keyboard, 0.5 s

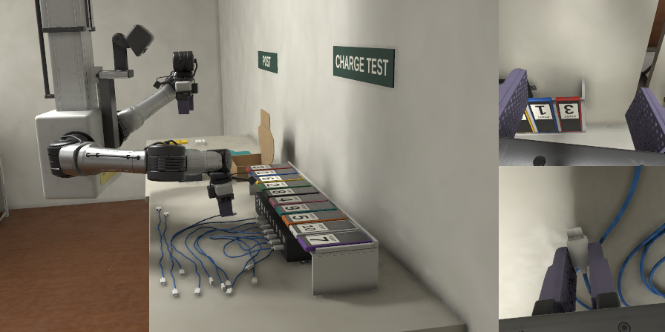R -95 566 1778, 10 99 3, 22 1 -98, 16. L -242 265 2089, 0 100 0, 5 0 100, 94. Base. Camera 613, -1 23 97, 100 3 0

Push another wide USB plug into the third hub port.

R> d25 f4 w1 e2 x16
